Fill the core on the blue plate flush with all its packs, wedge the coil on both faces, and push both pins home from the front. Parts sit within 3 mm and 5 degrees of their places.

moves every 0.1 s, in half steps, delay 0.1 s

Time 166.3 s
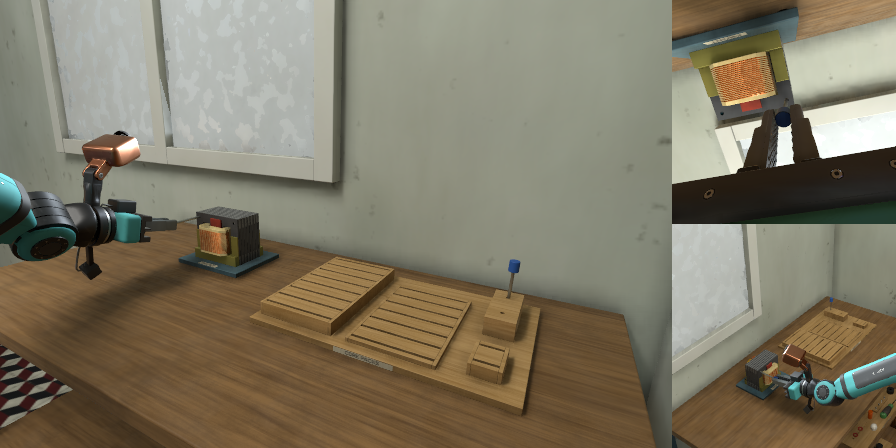C516 R417559444548521585413500549014

R520498535
R523498540
R526496543
R524498542502500499500
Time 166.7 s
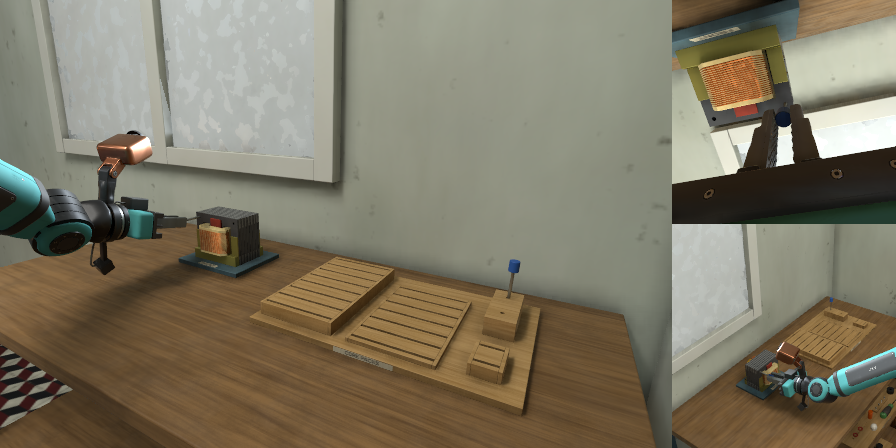C516 R421559450548521585413500549014

R522496538
R520498532
R516496526
R510496517
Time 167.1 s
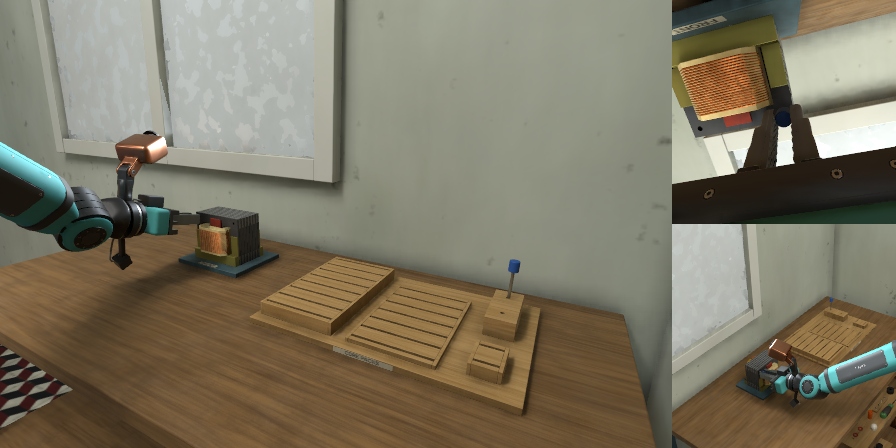C516 R425559457548521585413501549014

R506498508
hold
hold
R499498498
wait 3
R502498499500500500518
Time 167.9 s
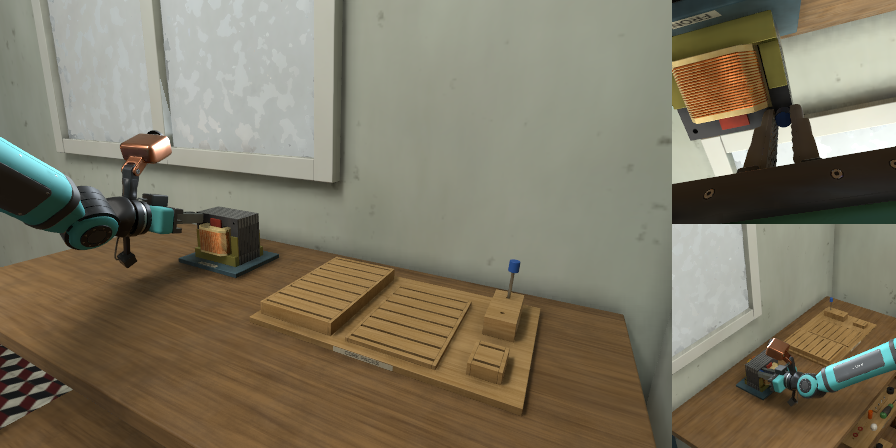C516 R425559459548521585413501549014

hold
hold
R499496498
R498496497
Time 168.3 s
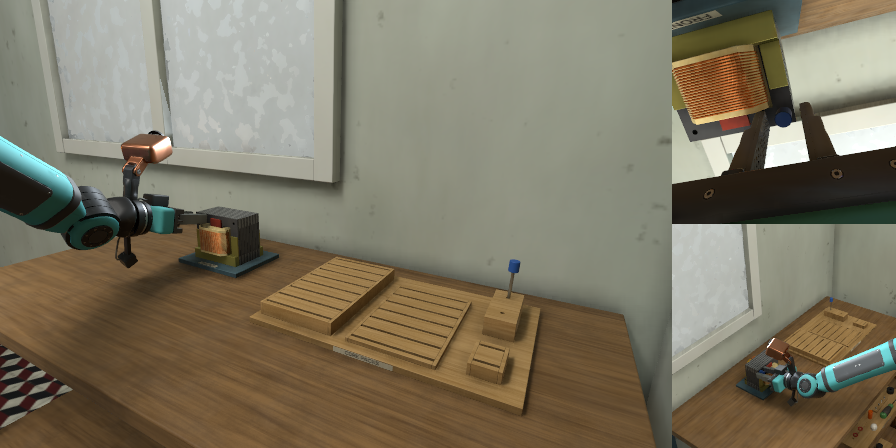C516 R426559459548521585413501549032

R494494487
R487492475
R487486453496502498500
R493482434490502497500
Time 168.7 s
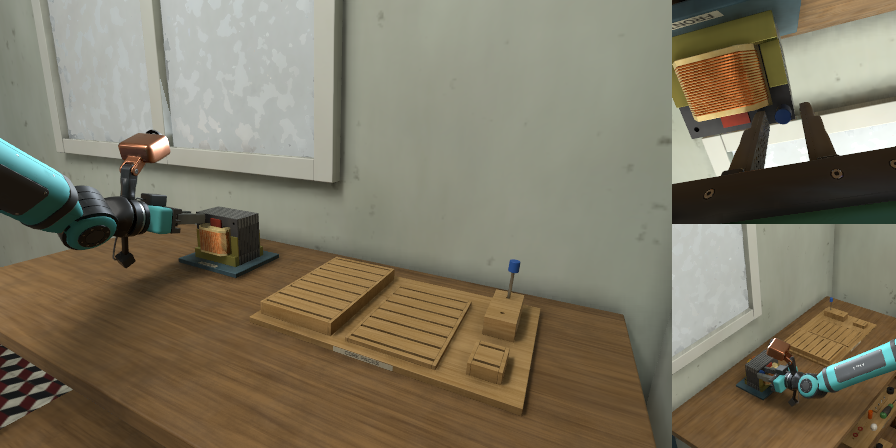C516 R425558457548521585413501549032

R514482434478506493500
R537486445468508489500
R557492460461508486500
R568492462459506487500
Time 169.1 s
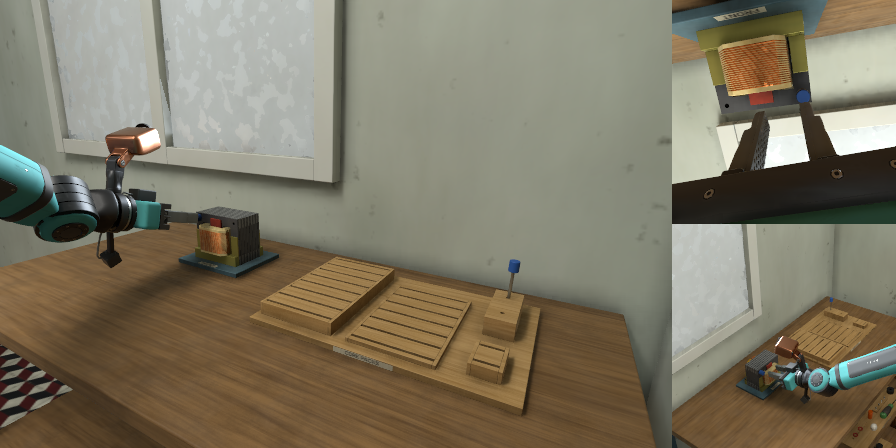C516 R427556446552528581415510551032

R577490460459504487500
R582488457458502486500
R588488458458500486500
R591488455456498487500
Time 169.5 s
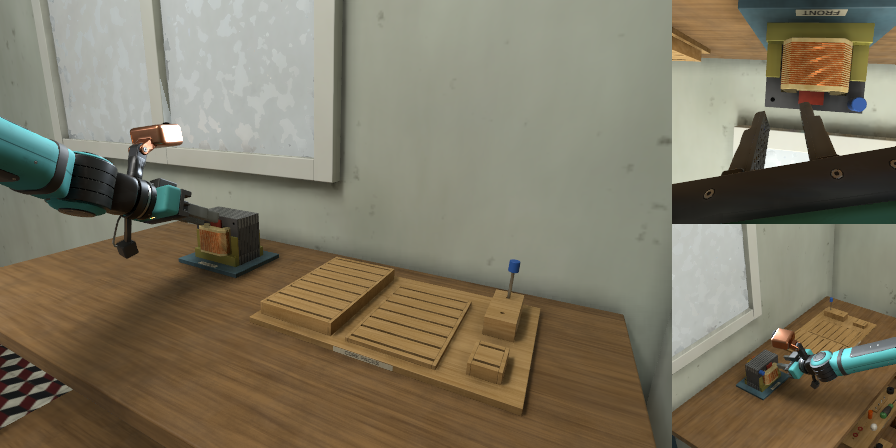C516 R440555440557542571418530548032

R596488456458494488500
R598490455459492490500
R602490457460488492500
R602490457461486493500
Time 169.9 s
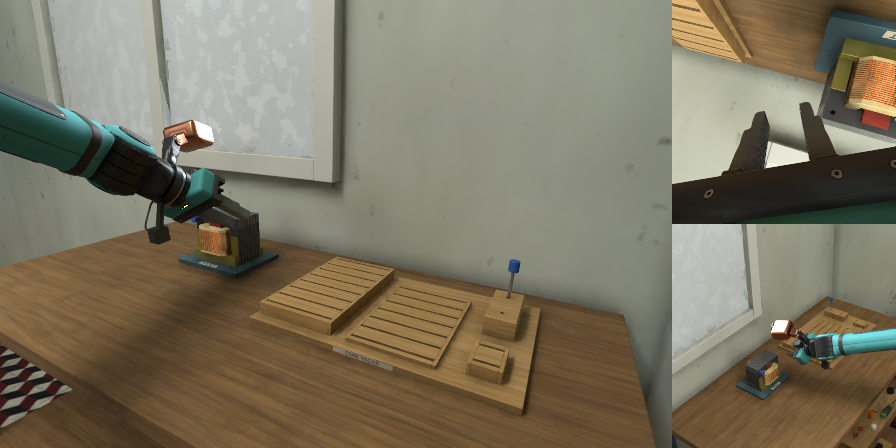C516 R457553432559555559419547536032

R603490459462482495500
R603490459462480495500
R604490461462476498500
R607490461463474499500
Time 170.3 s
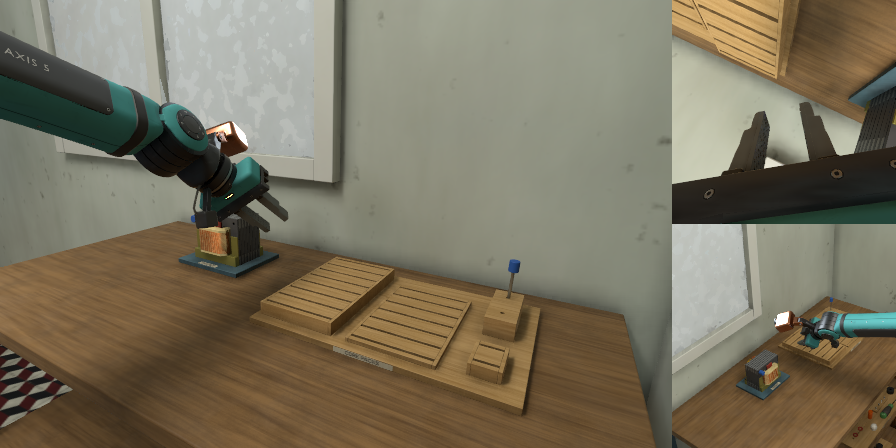C516 R476552425555566551419556515032

R606492462465474503500
R604492463466472504500
R602494464466472504500
R602494467467470506500
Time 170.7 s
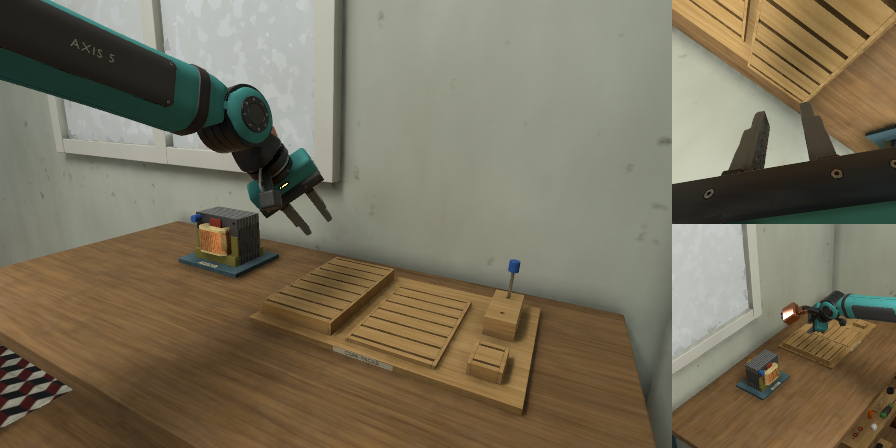C516 R495551419547577543418556489032

R602494467467472506500
R603494469469470508500
R601494470469472508500
R601494470469470508500
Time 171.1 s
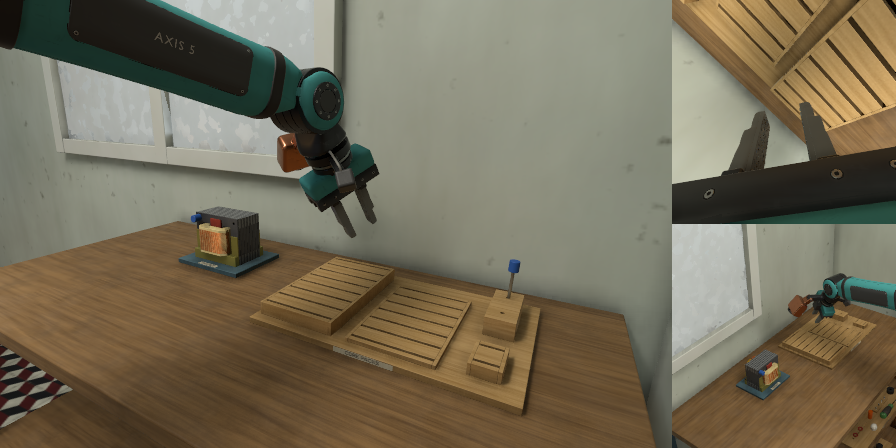C516 R514550413536587534420548463032

R601496470469472508500
R604496471467472509500
R606496469467472509500
R607496471467472509500
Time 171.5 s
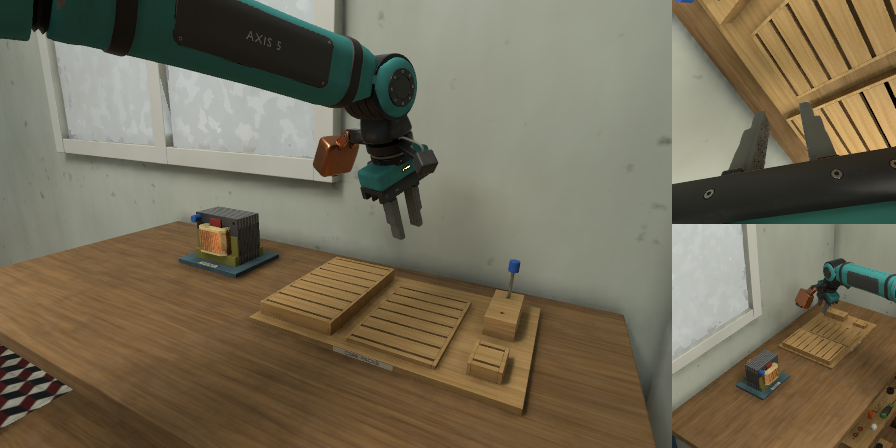C516 R533550408526594522427534441032

R607496471467472506500
R608496473467472506500
R608496473466474504500
R608498473465474503500
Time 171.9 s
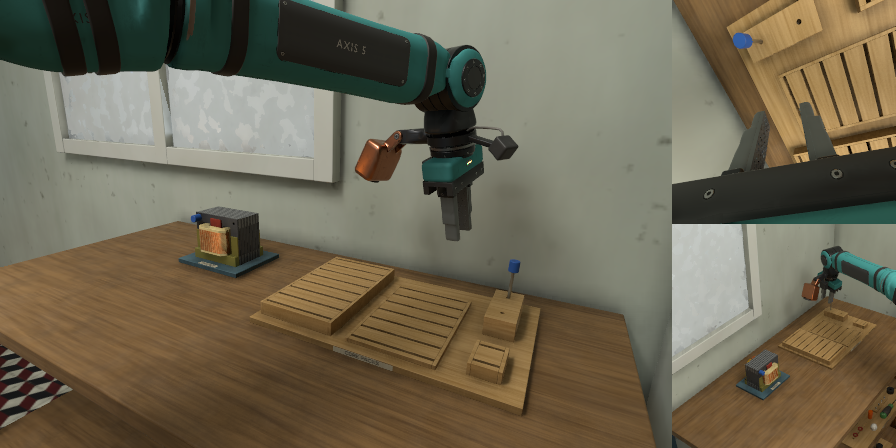C516 R553550404519598507439517423032

R590512478471478501500
R564530484480486499500
R535536490490494500500
R511528495494498499500
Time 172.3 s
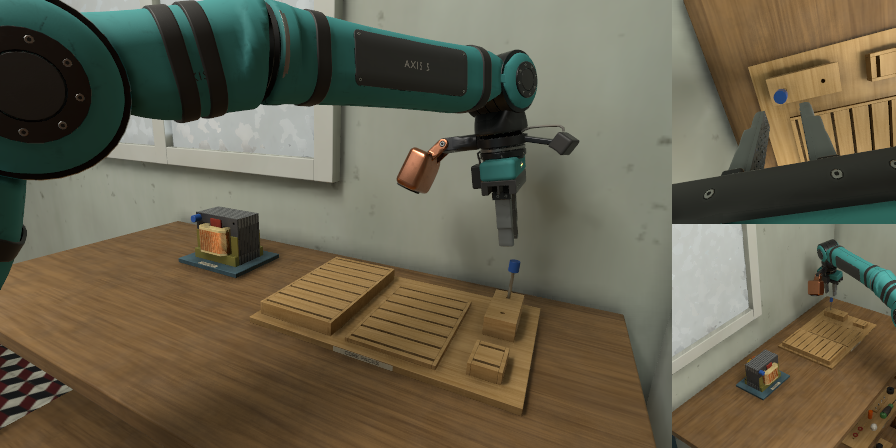C516 R570552400517598492450502413032

R500514497
hold
hold
hold
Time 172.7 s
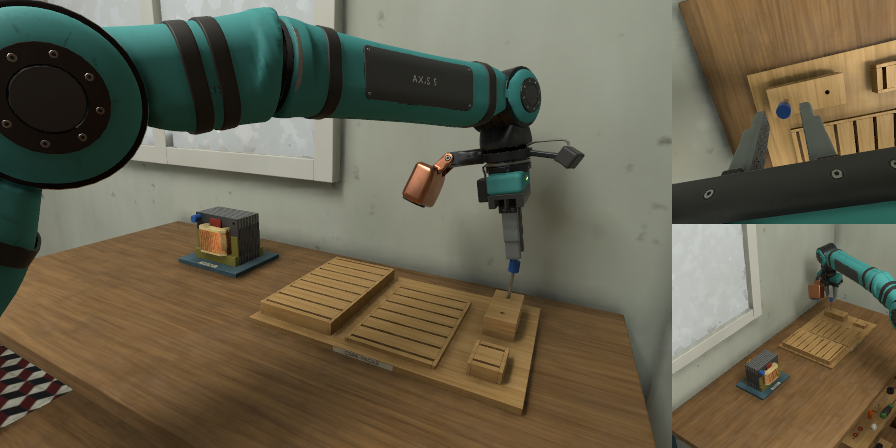C516 R572556399517598490451500413032

hold
hold
hold
R497496500
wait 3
R498506497501500502500
R499518498502500503500
R500526497
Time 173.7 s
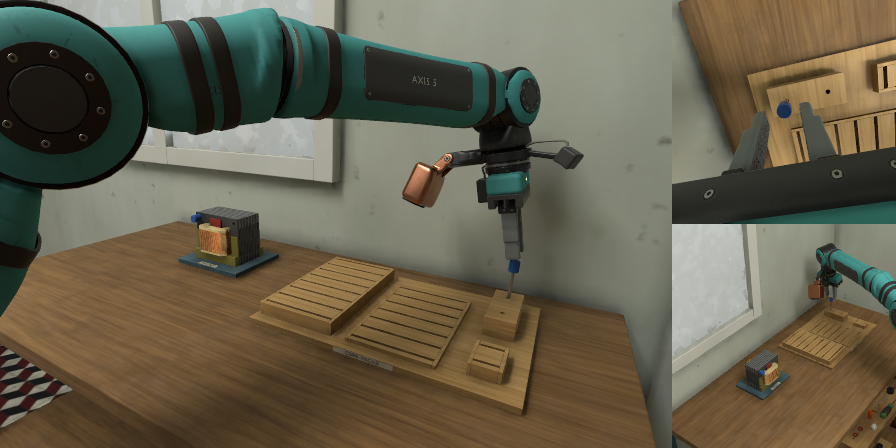C516 R571557400517598490451500413032

R499526498501500502500
R498514497
R496504498
hold
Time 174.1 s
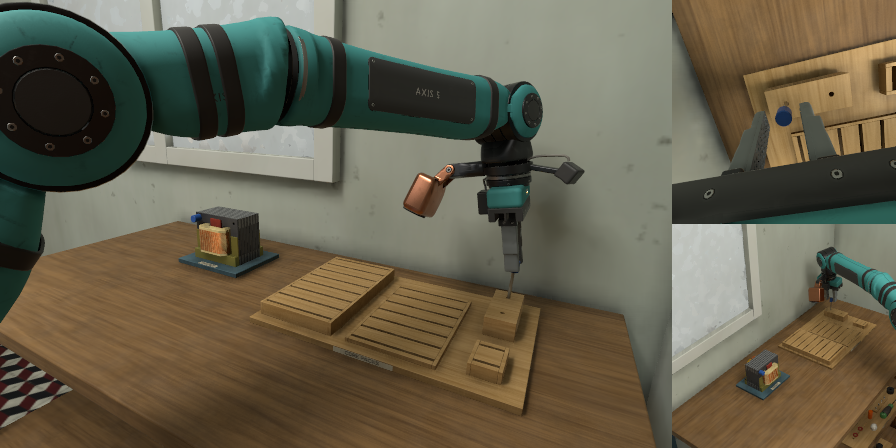C516 R572562399515598491451500413032

R497498500500500500468
hold
hold
hold
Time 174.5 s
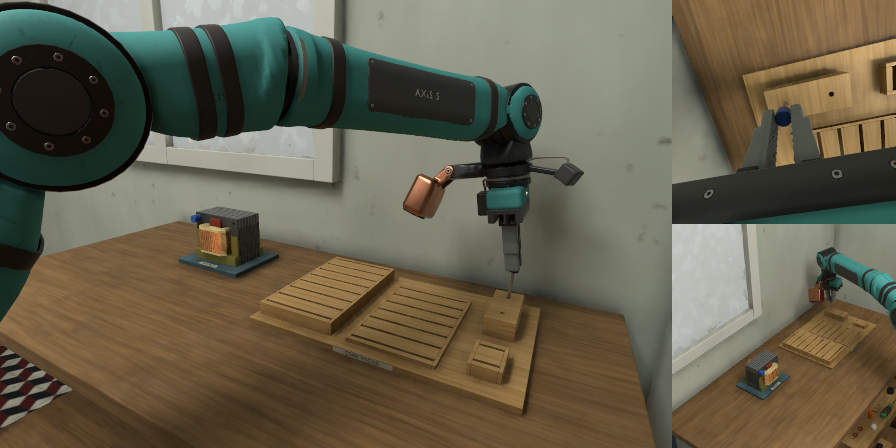C516 R572562399515598491451499413015

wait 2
R499480498
R499460498
R498424497
R490404500504504499500
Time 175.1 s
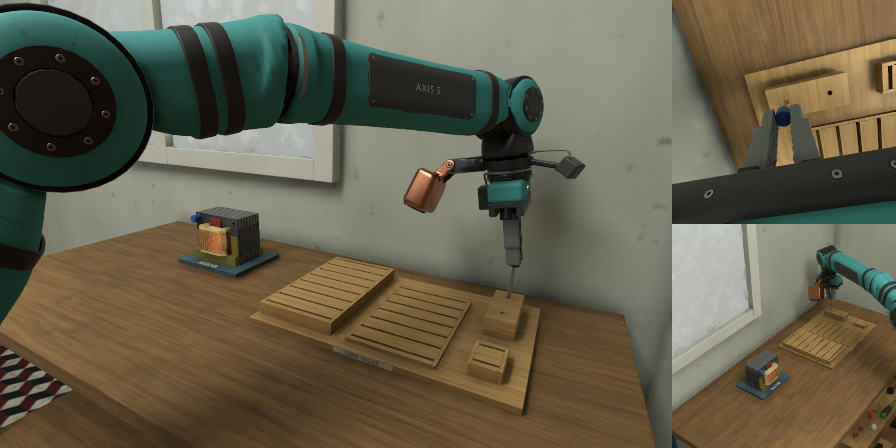C516 R572558399515598491451499413014

R458414503512512496500
R420442508520522493500
R393472512525528490500
R386488512529530489500
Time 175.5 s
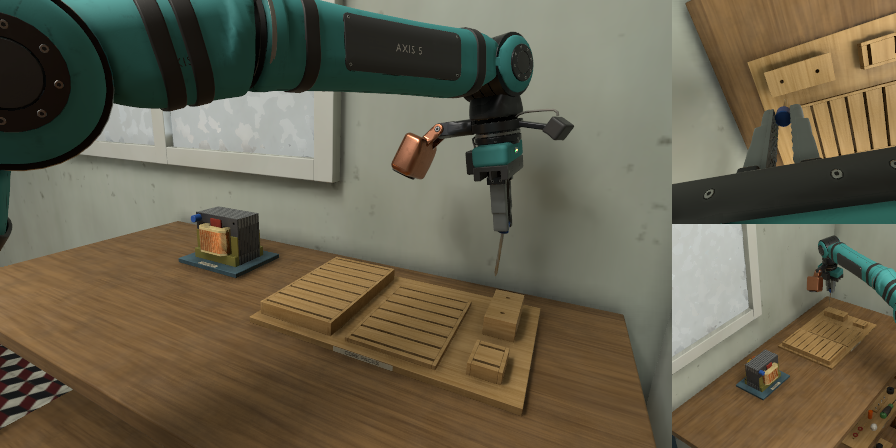C516 R563545401517598497444507418014

R389500512532530490500
R393502512532530490500
R395502511532530490500
R396502509531530488500
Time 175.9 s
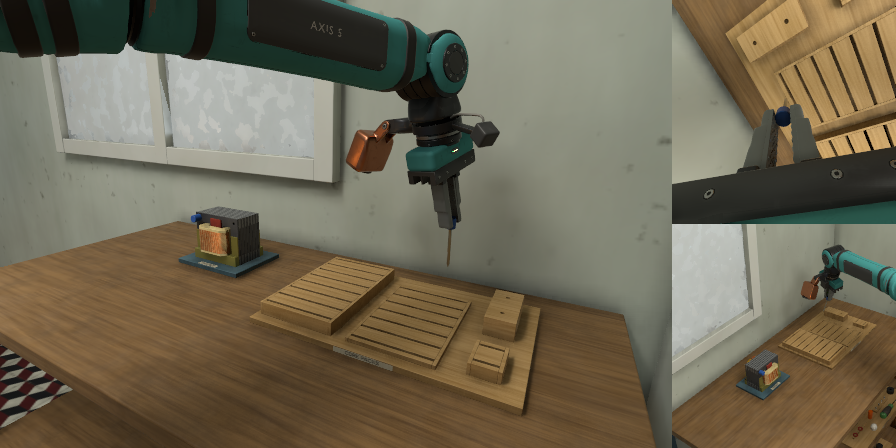C516 R544545403525596511430526433014

R398502511531528488500
R399500510531528488500
R400502512534526489500
R402502510534526489500
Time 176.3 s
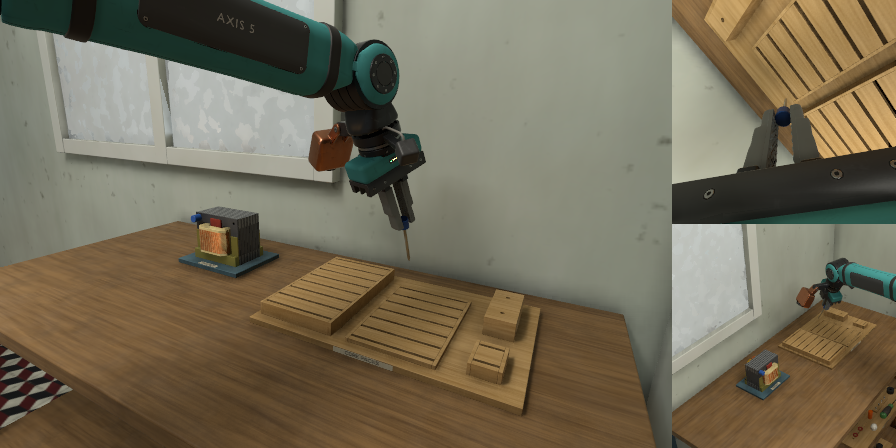C516 R526546405535591523422542453014

R402502510534526489500
R404502509531526488500
R404502509534526489500
R404502509534526489500
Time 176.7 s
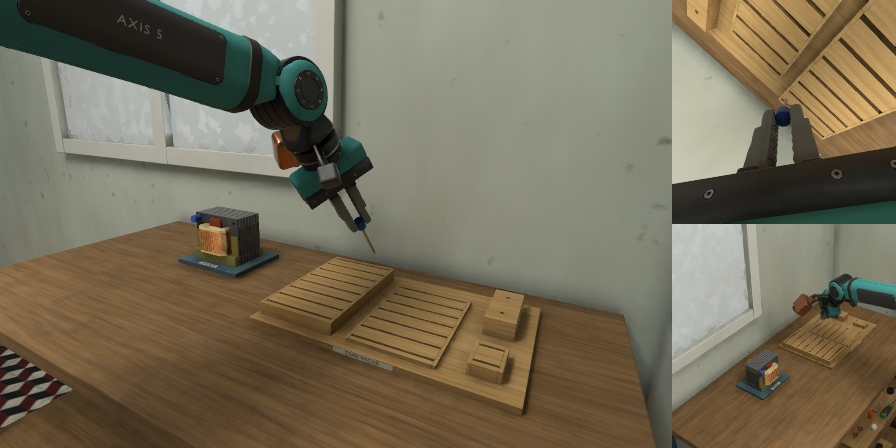C516 R509547407546582534420555477014

R404504509535526490500
R404506509536524492500
R405506511537522493500
R404506509538522495500
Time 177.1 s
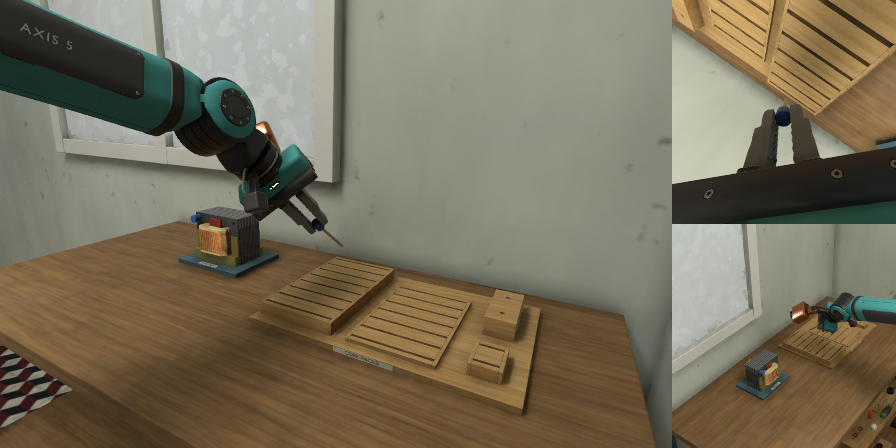C516 R492549409557571542422562503014

R405506511538520495500
R405508511538518498500
R408510511539516499500
R409510510540514501500
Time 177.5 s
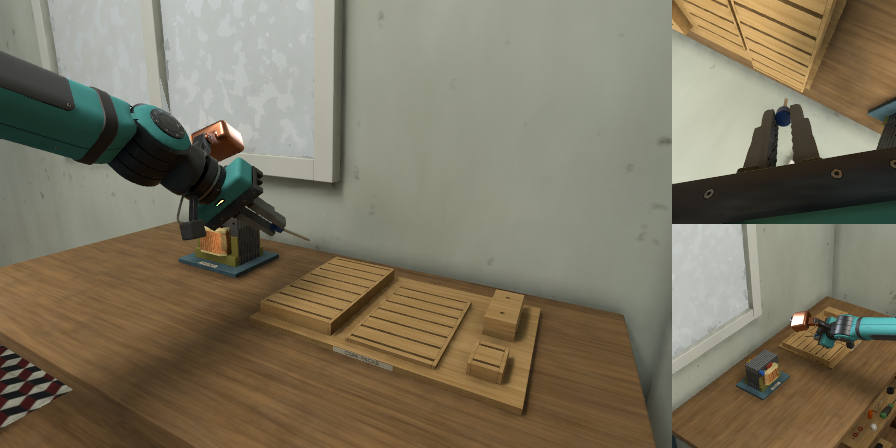C516 R475550411564558550425560527014

R409512510542512504500
R409512510542508507500
R412512511541504510500
R416512513542500512500
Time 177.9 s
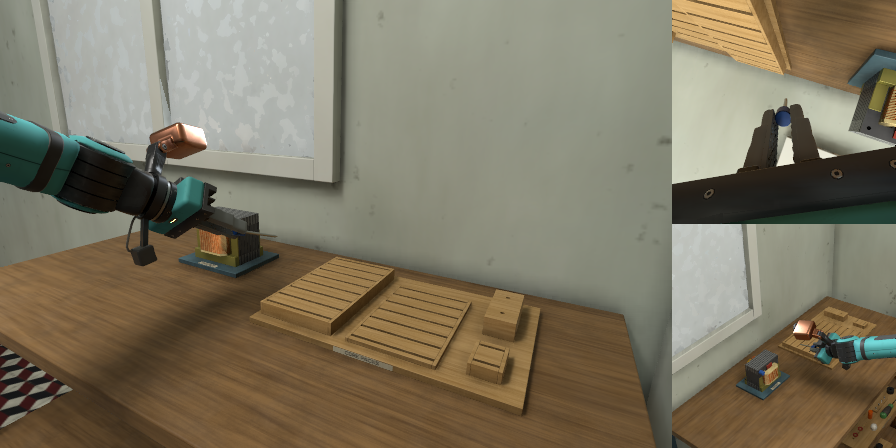C516 R458553413567546558426549546014

R420514512542496514500
R426514513542494517500
R432514511540490518500
R439514511540488518500
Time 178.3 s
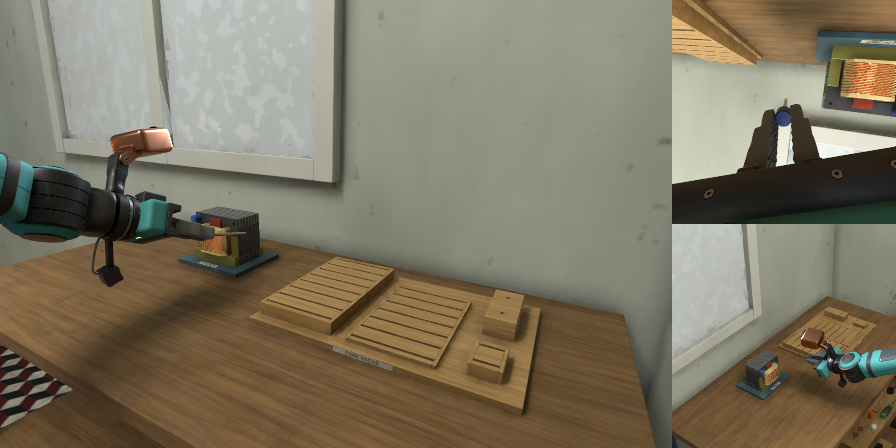C516 R444555415562536570421529555014

R445512509537486518500
R452510512535484519500
R466506521529486516500
R481506533521490512500
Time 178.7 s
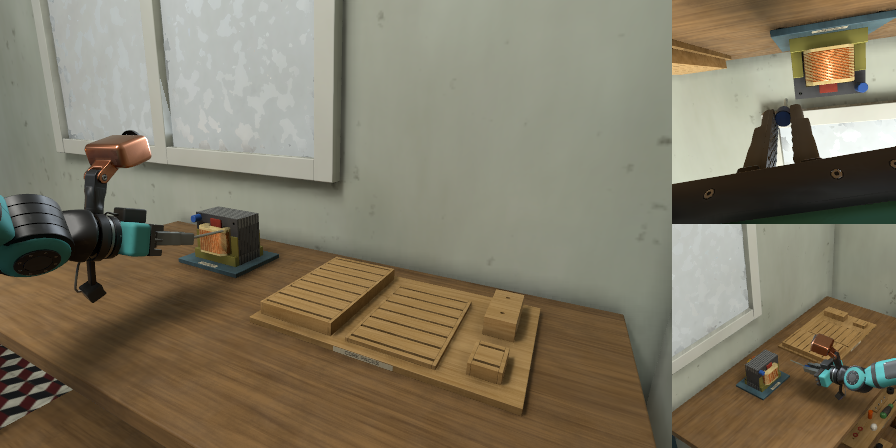C516 R435558417552525582415508552014

R496504532512494506500
R503502525
R506496513
hold
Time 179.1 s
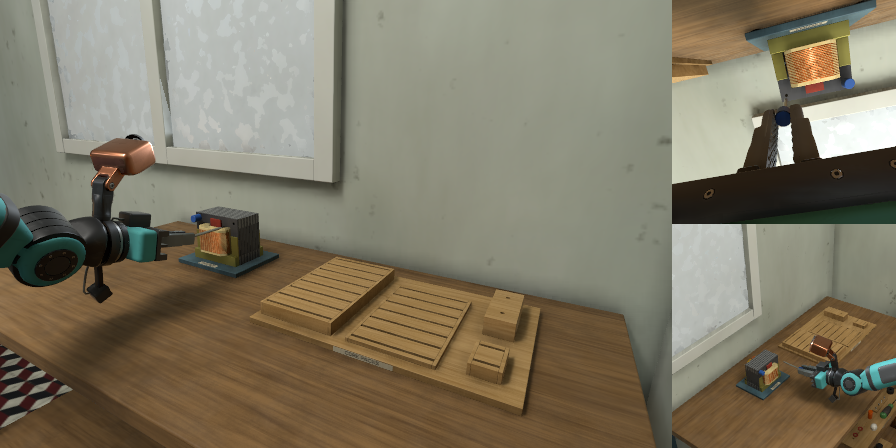C516 R434559423548521585413501549014

hold
hold
hold
hold
hold
R500498497
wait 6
R506498508
R510498517
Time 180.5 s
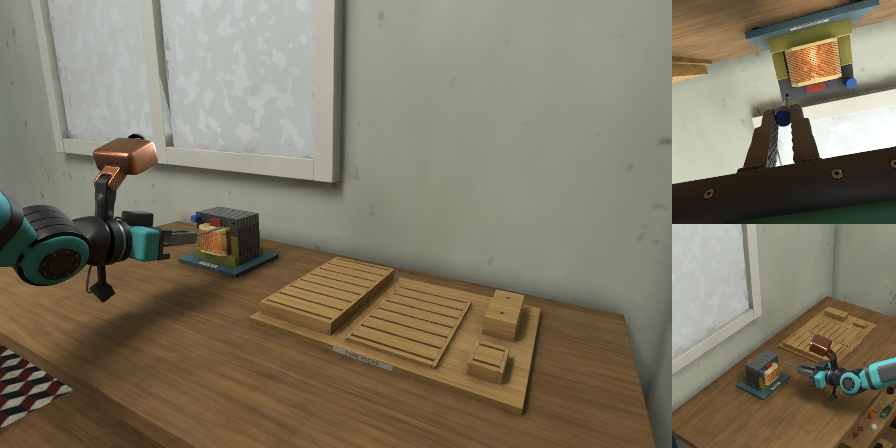C516 R434559423548521585413501549014

R515498528
R516496530
R514496527
R511496519
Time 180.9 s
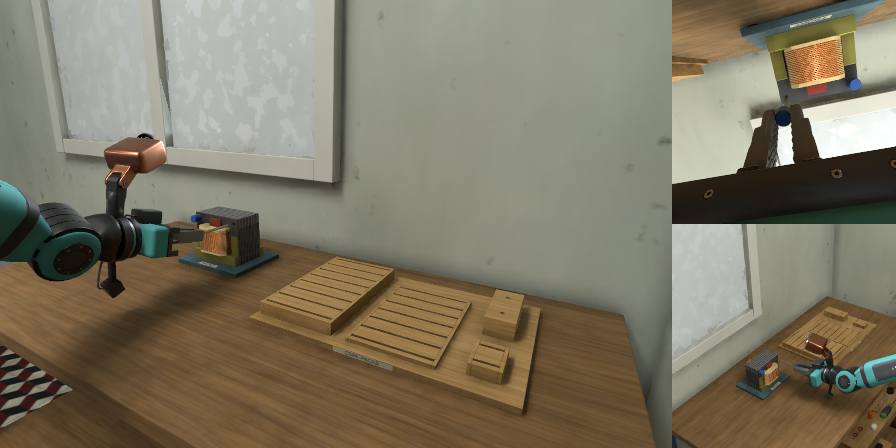C516 R437559428548521585413501549014

R508496514
R507498510
hold
R501498502
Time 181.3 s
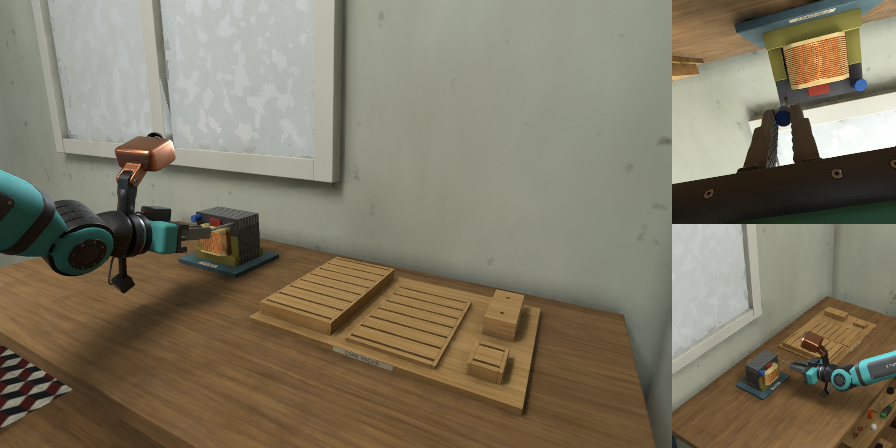C516 R439559431548521585413501549014

hold
hold
R505498511
R513498522
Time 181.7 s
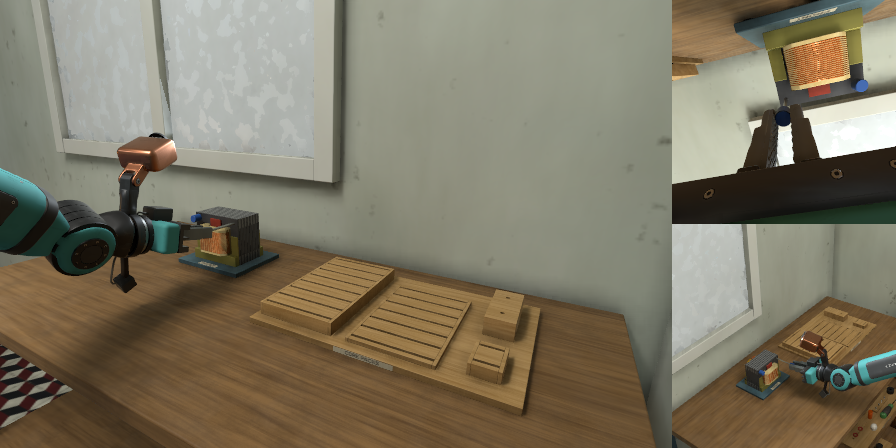C516 R439559431548521585413501549014

R520498535
R523496540
R524498542
R524496542
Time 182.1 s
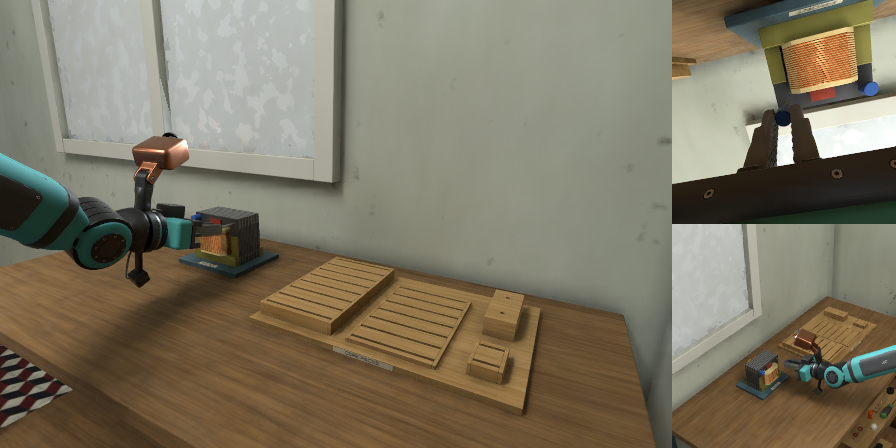C516 R442559438548521585413501549014

R524498537
R520496532
R516498526
R510498517
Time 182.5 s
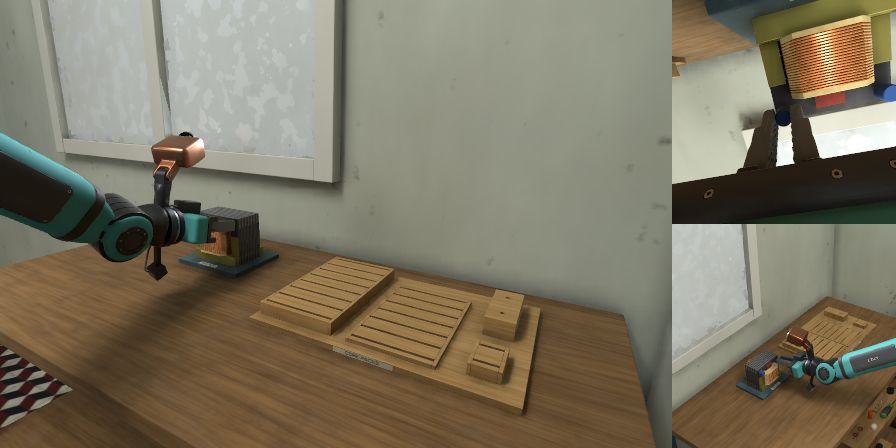C516 R447559445548521585413501549014

R504496509
hold
hold
R499498498
hold
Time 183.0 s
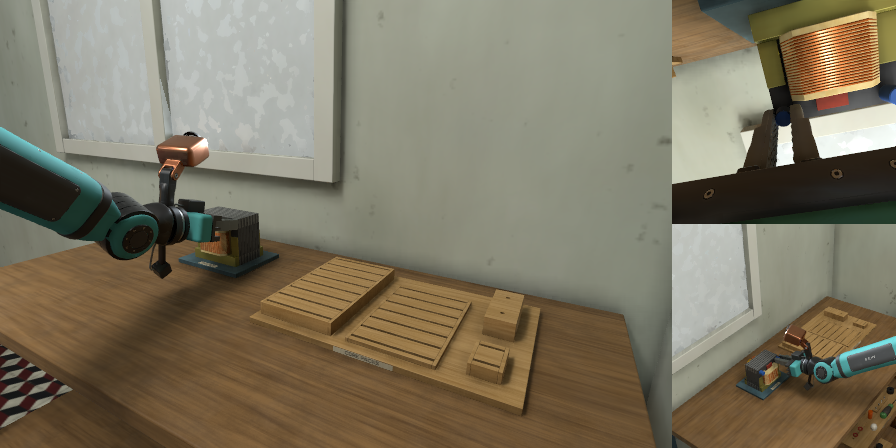C516 R447559446548521585413501549014

hold
hold
R499498498500500500518
hold
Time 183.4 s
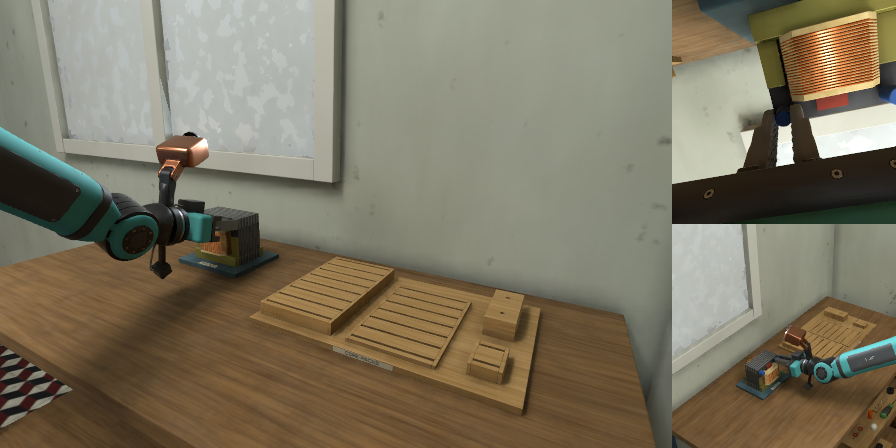C516 R447559446548521585413501549014

hold
hold
R497496495
R494494487
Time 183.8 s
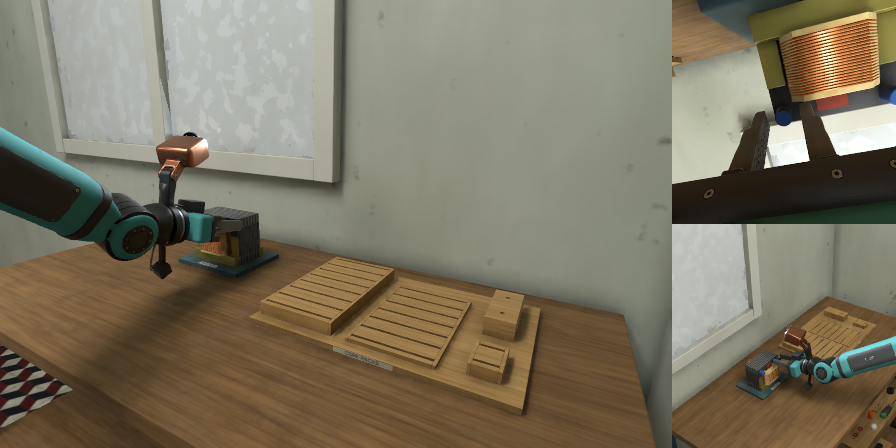C516 R447559446548521585413501549032

R485488472
R471474449
R462454436501500502528
R463436438
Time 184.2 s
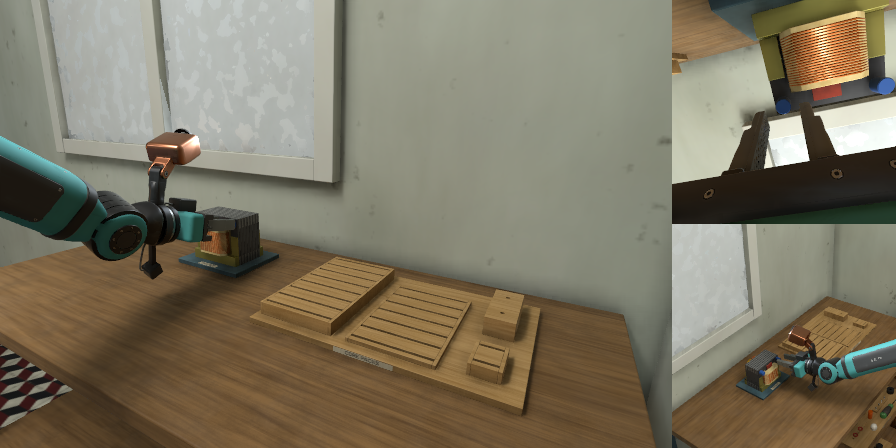C516 R444556441548521585413501549032

R471428449500500500500
R481440467
R488458479
R493478490
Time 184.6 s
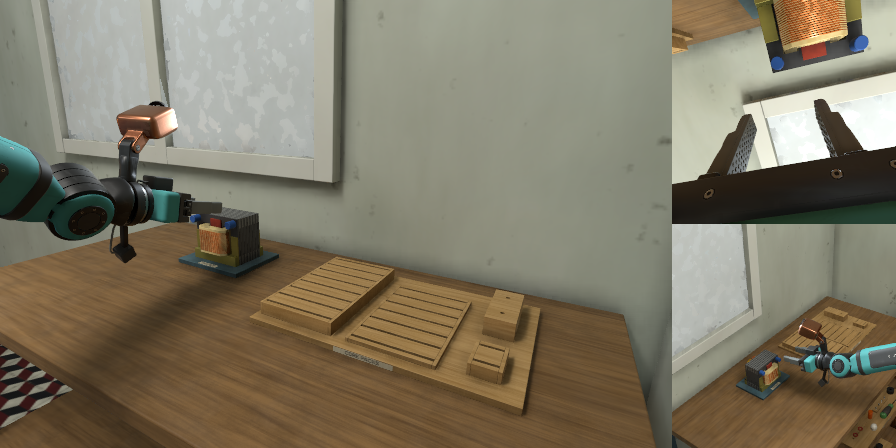C516 R439545432548521585413500549060

hold
hold
hold
R489508508500500500460
R475520520500500500460
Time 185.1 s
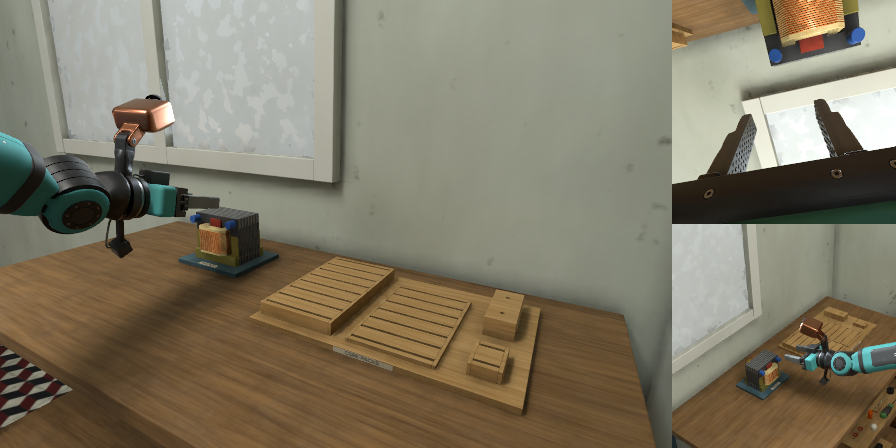C516 R439544432548521585413500549060

R454540542500500500460
R438554558500500500467
R425564570
R426564572
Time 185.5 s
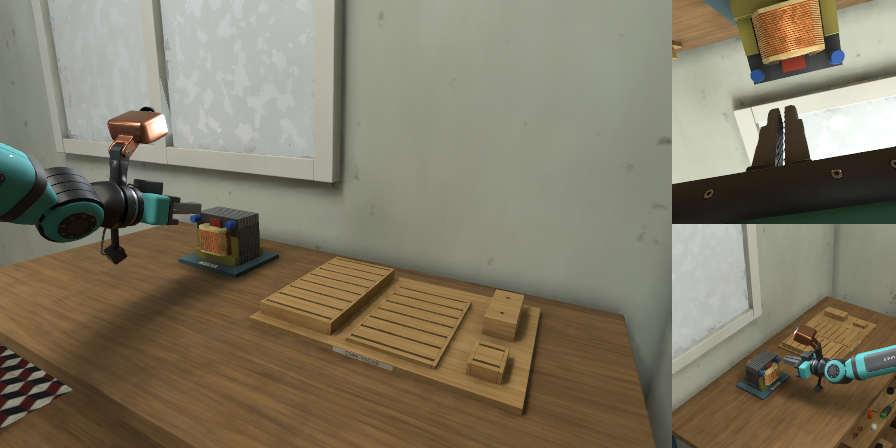C516 R432550438548521585413500549000

R450550567
R478534562
R501516546
R506506530
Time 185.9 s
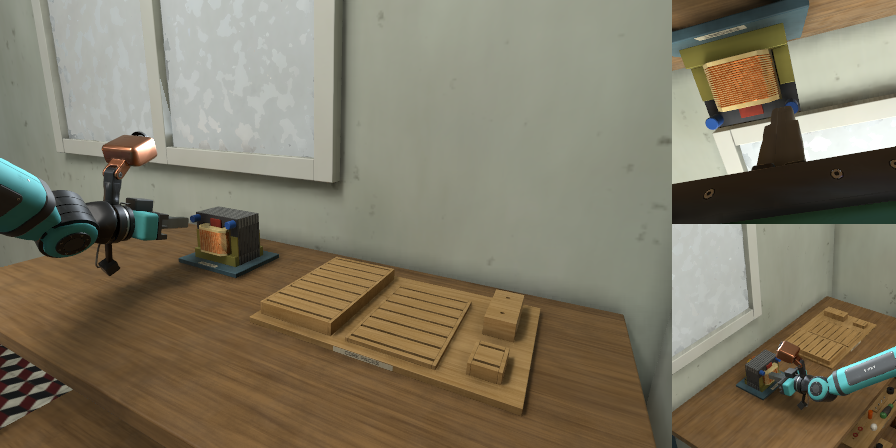C516 R422560451548521585413500549000

R509498516
R508496511
hold
hold
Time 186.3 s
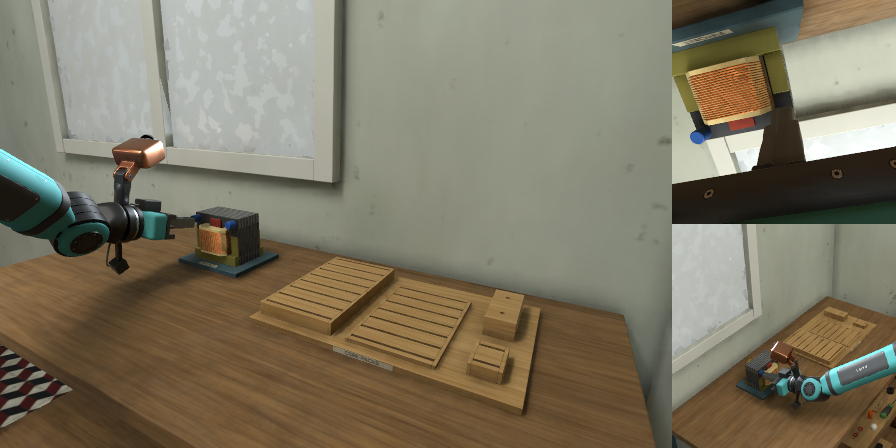C516 R424561455548521585413500549000

hold
R497496492
R489494481
R477486460
R467474443500500500540
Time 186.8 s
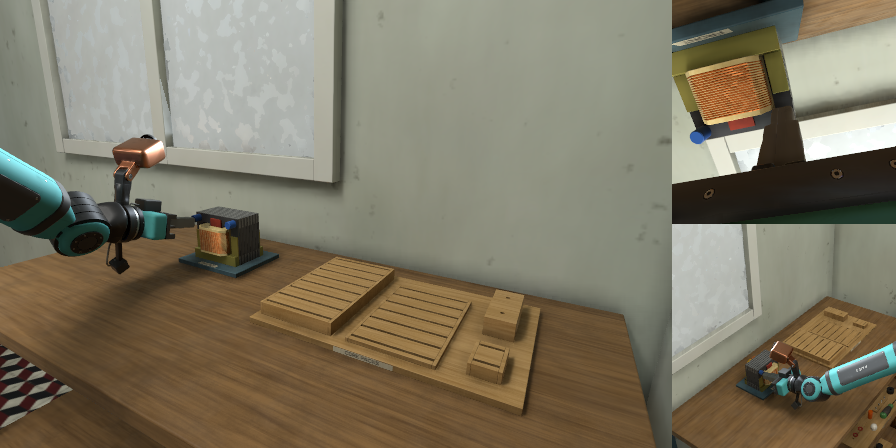C516 R423561455548521585413500549000

R465458437500500500540
R467450440500500500540
R476456456500500500530
R484468470
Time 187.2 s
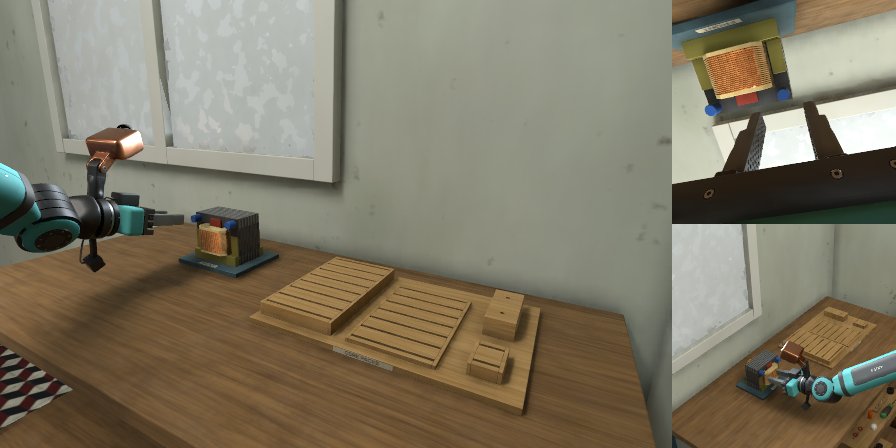C516 R418555444548521585413500549048

R491482484
hold
hold
hold
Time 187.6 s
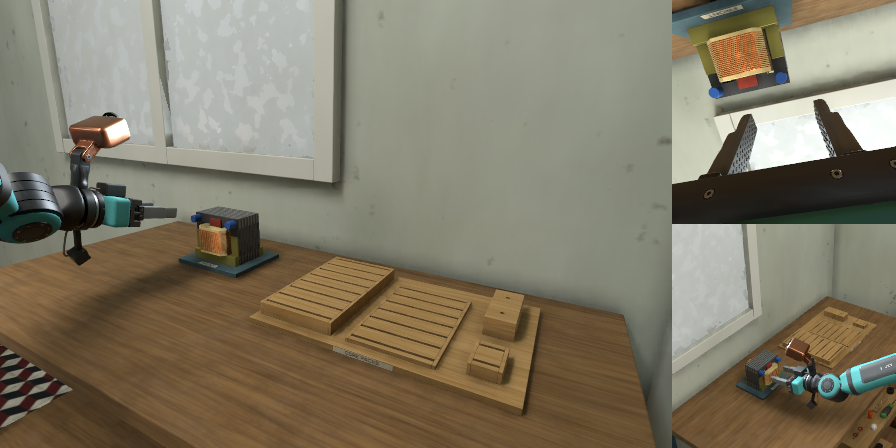C516 R415551440548521585413500549060

hold
hold
hold
hold
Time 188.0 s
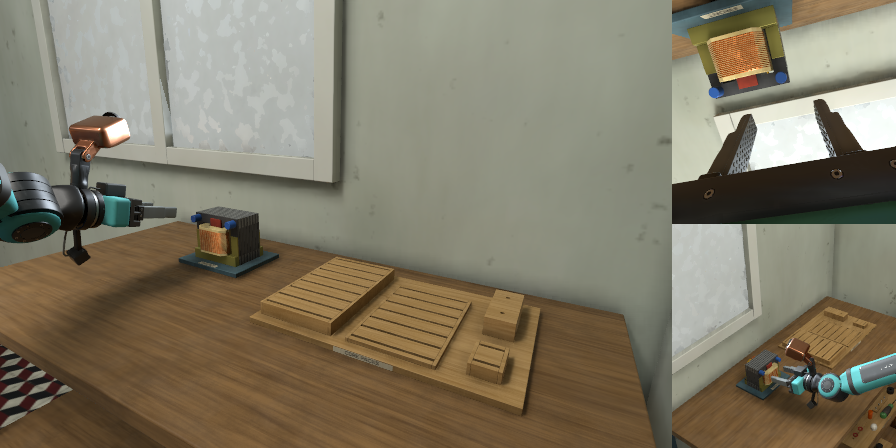C516 R415551441548521585413500549060

hold
hold
hold
hold
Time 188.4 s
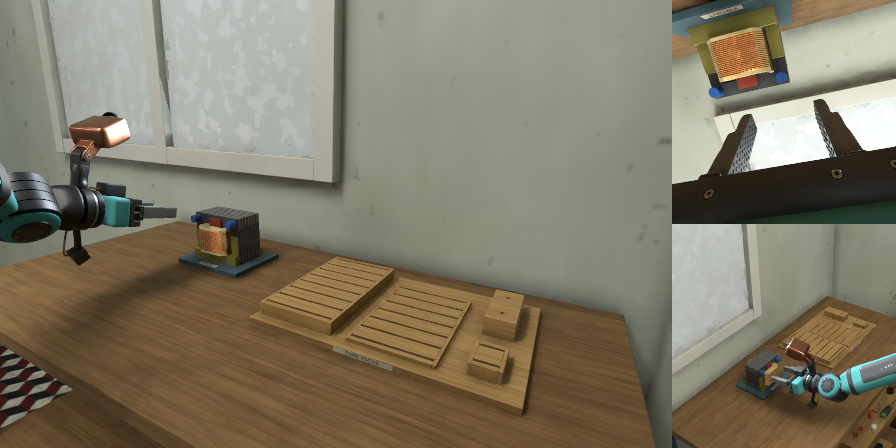C516 R415551441548521585413500549060

done
